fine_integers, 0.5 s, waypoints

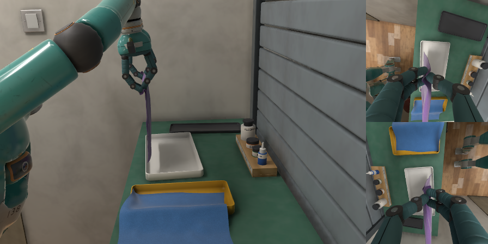R 459 155 271, 12 0 -99, -99 0 -12, 0, tips 0 -5 143, 12 7 146, -12 6 145. L 457 360 267, 12 0 -99, 99 2 12, 0, tips 0 7 142, 12 -6 145, -12 -6 145. Base. Camera 497 -819 477, 7 95 -31, 100 -8 -3
45878,15525,27098,-21556,21586,-1299,0,0,-484,14256,1151,662,14555,-1152,587,14520,45741,36020,26747,21358,21795,1343,0,0,651,14234,1152,-640,14468,-1151,-633,14468,0,0,0

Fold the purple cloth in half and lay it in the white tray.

46037,15570,27091,-21553,21574,-1314,0,0,276,13907,1151,-228,14135,-1151,-284,14123,45895,36018,26728,21362,21792,1363,0,0,-77,13894,1152,5,14210,-1152,-1,14212,6,7,0
